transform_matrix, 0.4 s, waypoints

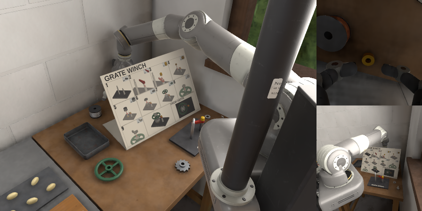R 701 424 36, 4 8 -100, -87 50 0, 43, tips 0 -34 158, 30 125 157, 0 32 160, -30 125 157. Base. Camera -358 339 726, 80 -7 -60, -7 -100 2
matrix: -0.494 -0.868 0.040 0.701 -0.865 0.496 0.077 0.424 -0.087 0.003 -0.996 0.036; gripper: 0.043; thumb: 0.000 -0.034 0.158; index: 0.030 0.125 0.157; middle: 0.000 0.032 0.160; ring: -0.030 0.125 0.157
base: 0.000 0.000 0.000

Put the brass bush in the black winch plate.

matrix: -0.474 -0.880 0.046 0.703 -0.876 0.476 0.082 0.426 -0.094 -0.002 -0.996 0.022; gripper: 0.044; middle: 0.000 0.033 0.160
